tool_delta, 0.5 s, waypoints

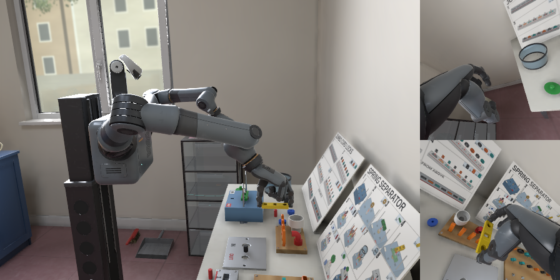R 182 430 986, 2 100 0, 95 -2 -31, 52, tips 16 -1 123, 28 91 125, 6 44 64, -13 42 57. L 76 359 1624, 1 100 1, -97 1 -22, 23, tips 18 -19 108, 26 -73 109, 6 -44 75, -13 -40 66. Base. Camera 573, -1 22 98, 100 5 0

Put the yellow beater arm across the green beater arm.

R660395462501500497485t501512501i499490500m500500501r500500501 L500500500500500500501t500500500i500500500m500500499r500500500 B500500500
